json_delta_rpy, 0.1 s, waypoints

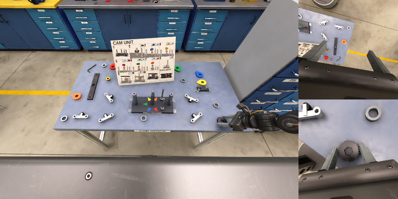R 391 -447 866, 37 36 -86, 70 -71 0, 57. L 379 517 1389, 0 0 -100, 0 100 0, 110. Base. Head 0 57. Camera 120 0 1526, 54 0 -84, 0 -100 0

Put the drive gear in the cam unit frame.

{"right": {"position": {"x": 1.0, "y": 2.0, "z": 16.8}, "rotation": {"roll": 0.0, "pitch": 0.0, "yaw": -0.1}, "grip": 0.43}, "left": {"position": {"x": -0.2, "y": 0.4, "z": 0.3}}, "base": {"forward": -0.2, "left": 0.0, "turn_left": 0.0}}
